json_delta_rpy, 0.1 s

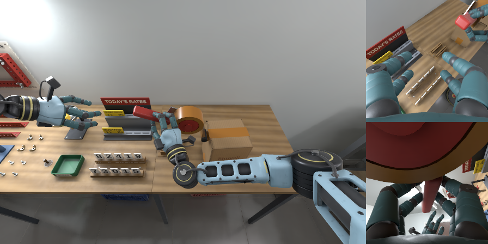R 525 84 338, 90 42 12, -4 36 -93, 15, tips 19 -11 128, 19 19 132, -19 18 132, -19 -13 129. L 503 299 380, 54 -55 -64, -71 -70 0, 49, tips 19 33 131, 19 -33 131, -19 -33 131, -19 33 131. Base. Head 0 48. Camera 134 2 750, 67 0 -74, 0 -100 0

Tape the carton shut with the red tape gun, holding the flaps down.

{"right": {"position": {"x": -0.5, "y": 2.3, "z": -5.4}, "rotation": {"roll": -0.2, "pitch": 0.0, "yaw": 0.0}, "grip": 0.00, "index": {"index_x": 0.0, "index_y": -1.2, "index_z": -1.1}}, "left": {"grip": 0.45}}
